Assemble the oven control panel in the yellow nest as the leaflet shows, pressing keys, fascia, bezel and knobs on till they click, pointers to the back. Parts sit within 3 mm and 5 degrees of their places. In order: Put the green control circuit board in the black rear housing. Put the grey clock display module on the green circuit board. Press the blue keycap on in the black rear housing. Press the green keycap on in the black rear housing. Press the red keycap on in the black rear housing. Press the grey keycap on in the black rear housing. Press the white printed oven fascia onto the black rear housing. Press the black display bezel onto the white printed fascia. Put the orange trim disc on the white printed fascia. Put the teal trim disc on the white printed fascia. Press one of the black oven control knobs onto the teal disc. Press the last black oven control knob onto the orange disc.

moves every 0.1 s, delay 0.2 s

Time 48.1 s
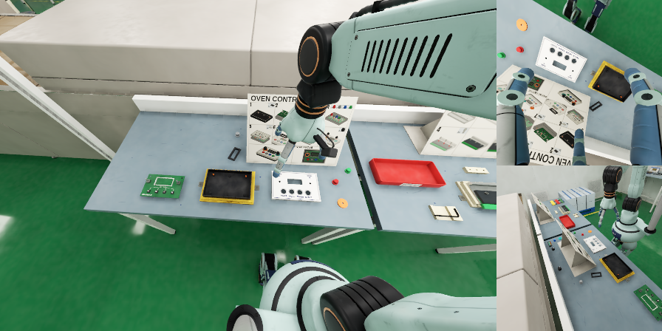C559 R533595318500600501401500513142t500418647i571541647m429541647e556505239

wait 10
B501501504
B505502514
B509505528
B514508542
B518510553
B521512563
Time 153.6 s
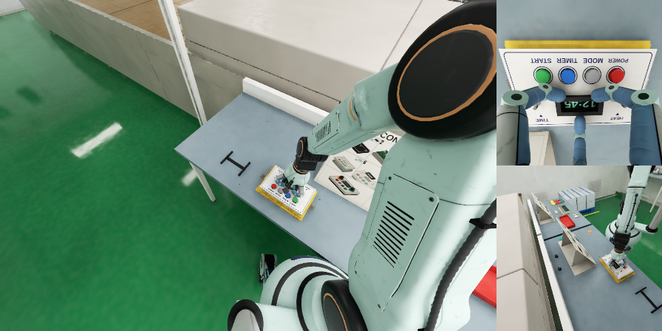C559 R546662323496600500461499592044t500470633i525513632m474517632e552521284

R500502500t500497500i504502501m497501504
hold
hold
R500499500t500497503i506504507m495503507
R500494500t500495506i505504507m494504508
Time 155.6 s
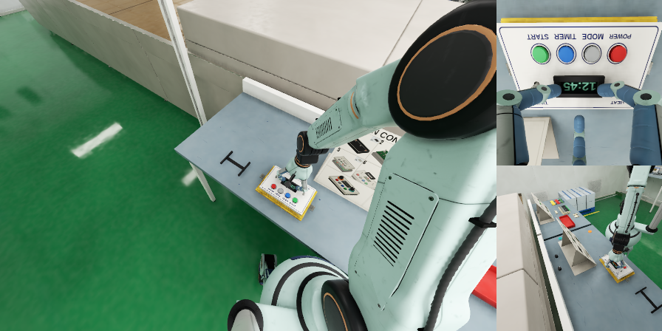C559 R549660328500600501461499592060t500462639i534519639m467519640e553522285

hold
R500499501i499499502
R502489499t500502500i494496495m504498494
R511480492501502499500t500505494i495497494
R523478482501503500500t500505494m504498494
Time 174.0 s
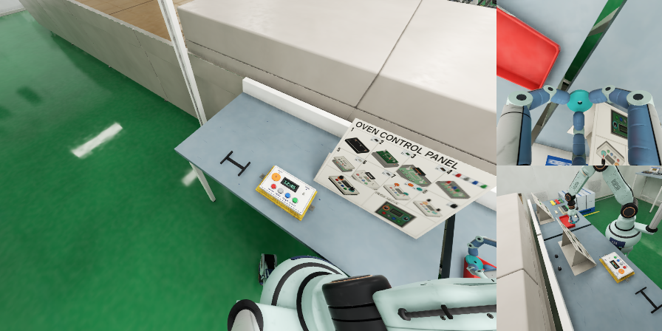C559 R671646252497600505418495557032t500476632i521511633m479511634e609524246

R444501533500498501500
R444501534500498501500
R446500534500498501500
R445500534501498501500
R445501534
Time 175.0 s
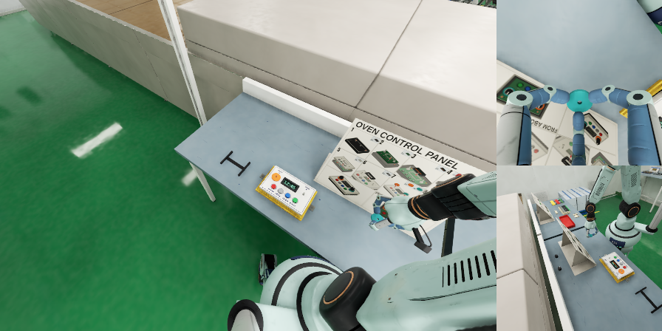C559 R610646286497600505414495551032t500476633i521511633m479511633e573510256

R445501534501498501500
R444503534501498501500
R445505533501498501500
R451510527
R458516520501498501500
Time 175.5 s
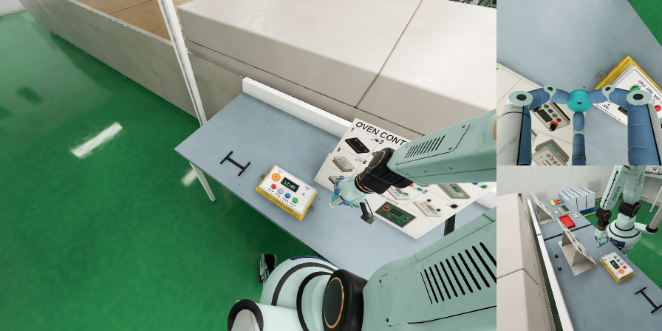C559 R581646304498600505412495548032t500476633i521511633m479511633e564510260

R468521513
R475522508501499501500
R486514505
hold
hold
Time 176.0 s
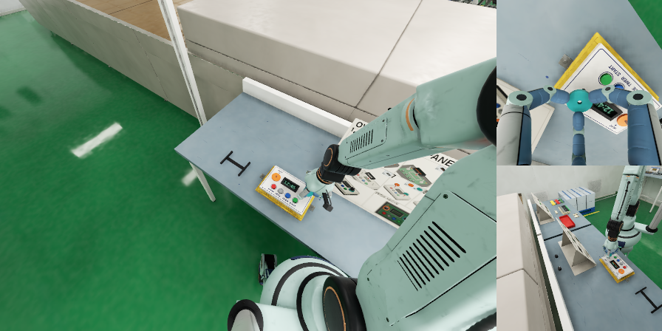C559 R561655313497600506411495546032t500476633i521511633m479511633e559514272

hold
R500505500
R500509500499500499500
R501510500
R500508500
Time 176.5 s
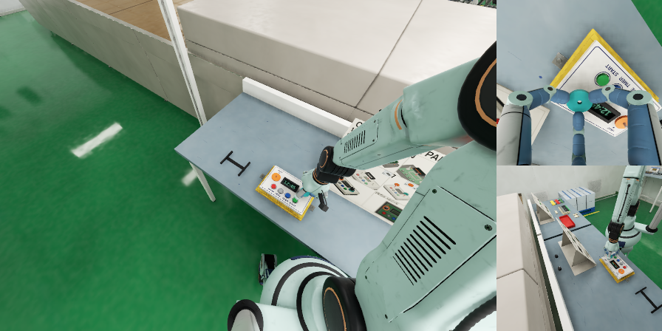C559 R559657314497600506411494546032t500476633i521511633m479511633e559516274

R500507500
R500506500
R500504500
hold
R500500500
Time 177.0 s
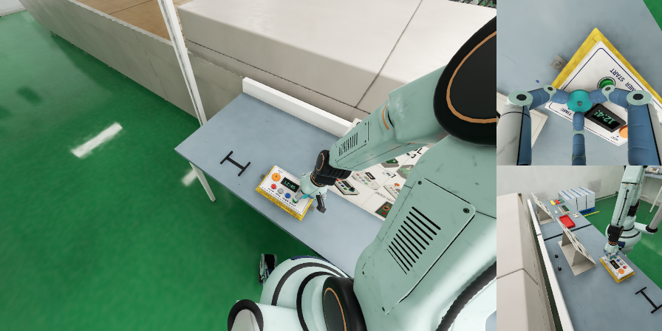C559 R559662314497600505411495545032t500476633i521511633m479511633e559518279

hold
Rt500503499i494498497m505498498
Rt500501500i498499499m502499499
Rt500499500i501501500m499501500
Rt500496500i503502500m497502500
Rt500494500i505503500m495503500
hold
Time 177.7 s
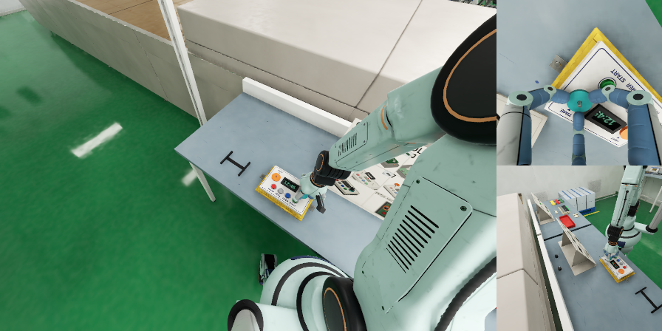C559 R559662314497600505411495546032t500476633i521511633m479511633e559518279

Ri502502500m498502500
hold
R500497500
R502481500
R506463500499499500500t500499500i499500499m501500499
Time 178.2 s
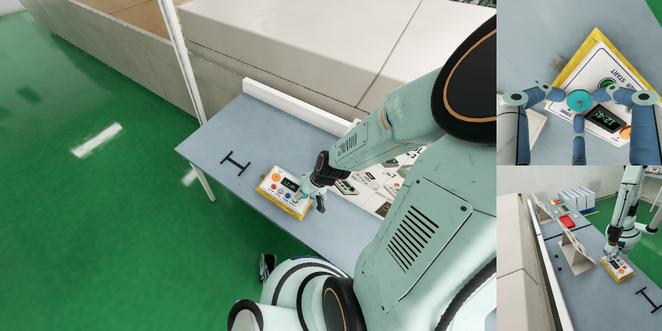C559 R559662314497600505411495546044t500470633i526515633m474514633e559518279

R515451500t500500499i496498498m504498498
R526448501499498499500t500501500i499500500m501500500
R536449502499497499500t500502499i496498498m504498498
R543454502499496500500t500506498i493496497m507496497
R548457502499496500500t500501500i502501501m498501501
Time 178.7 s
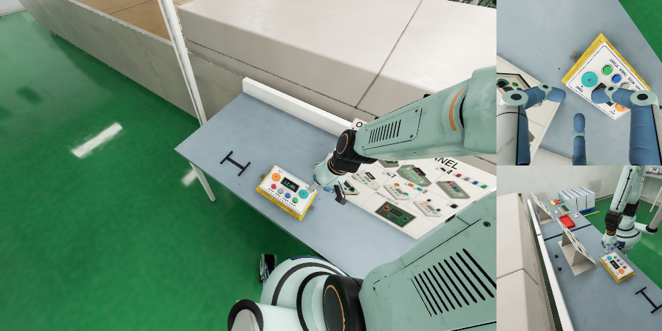C559 R568639314498600505410496543040t500470633i524514632m476514632e559509260

R550459502499496499500i504502502m496502502
R550461503499496498500
R551461503499496498500
R551461503499496499500t500499500
R552461503499496499500
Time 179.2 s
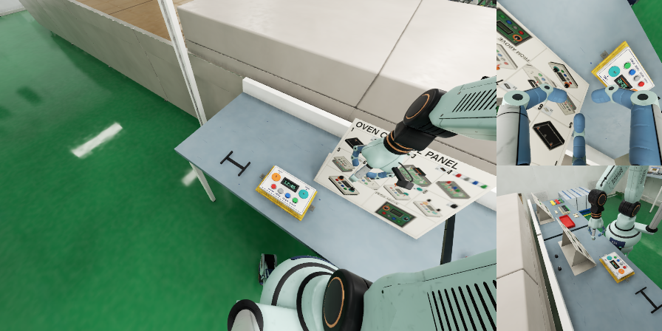C559 R594616315498600504407497537041t500472633i524514632m476514633e560506249

R552463503499496499500
R553464504499496499500
R555467506499496499500
R558473509499496499500
R561481512500495499500
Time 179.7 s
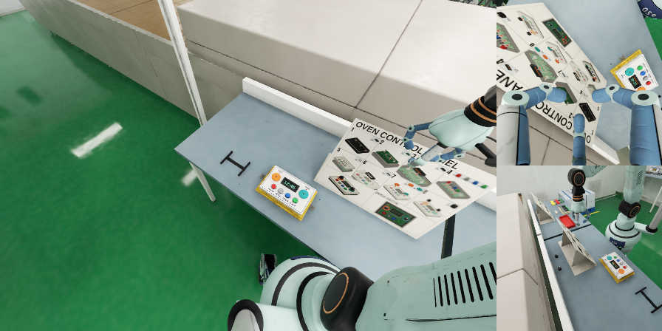C559 R622595316499600503405498530042t500471633i525514633m475514633e565508252

R563489515500495499500
R563499518499495499500
R561508521499495499500
R560515523500495499500
R559520523500495499500
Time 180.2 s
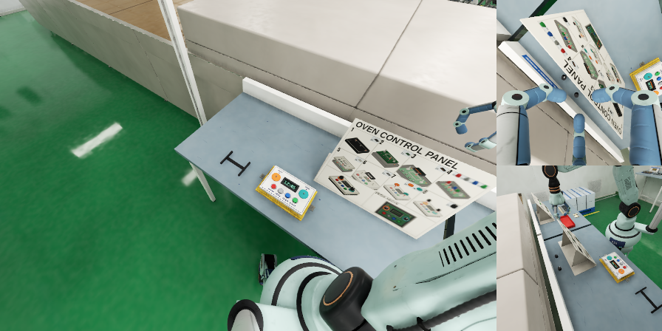C559 R654588323499600501402499521042t500471633i525514633m475514633e586517265

R553529522500495499500
R546538519501496499500
R533546514
R520552508500499499500
R509553504500499499500
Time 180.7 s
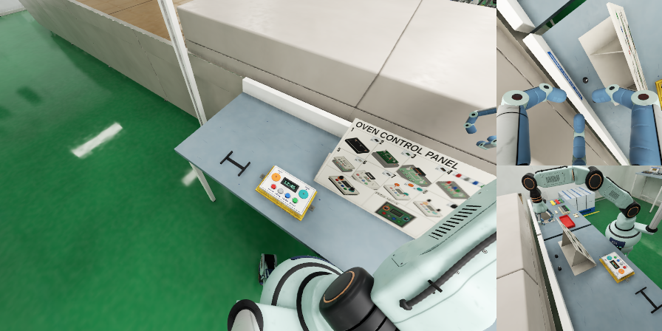C559 R682602334500600501401499513042t500471633i525514633m475514633e611543279

R502555502
R500554500
R499554500
R500552500
R500549500
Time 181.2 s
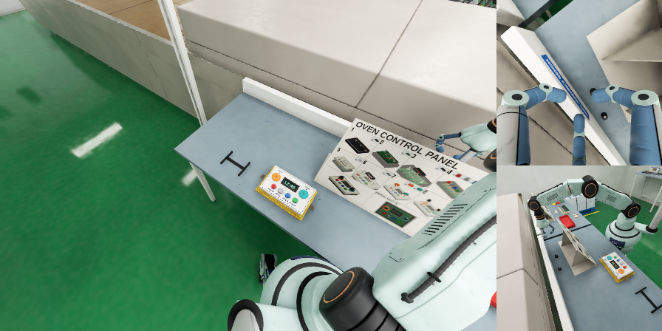C559 R686631335500600500401500512042t500471633i525514633m475514633e617553283

R500541500
R499534499
R500529500
R500525500
R500515500
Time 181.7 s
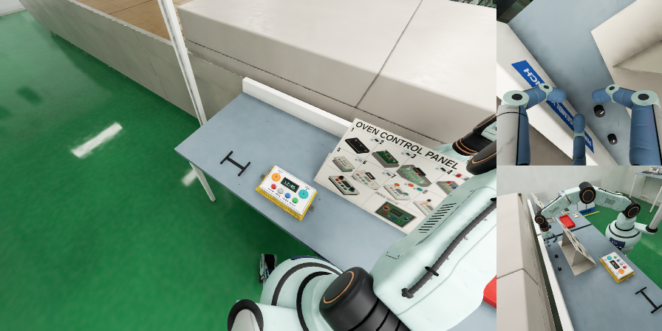C559 R685654335500600500401500512042t500471633i525514633m475514633e620560286

R500505500
hold
hold
R490499506
R480499513
R474499518
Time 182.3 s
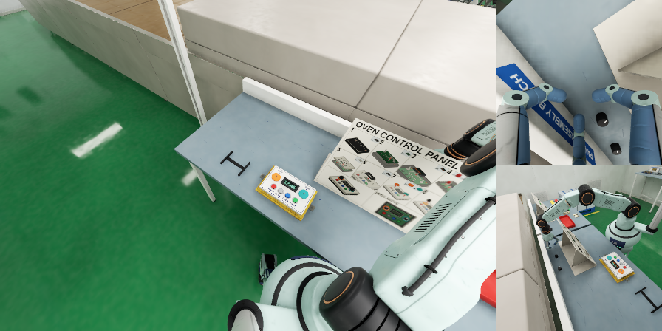C559 R685660335500600501401500512042t500471633i525514633m475514633e621564287

R471500520
R471500520
R472499519
R477499515500500500500
R483499511
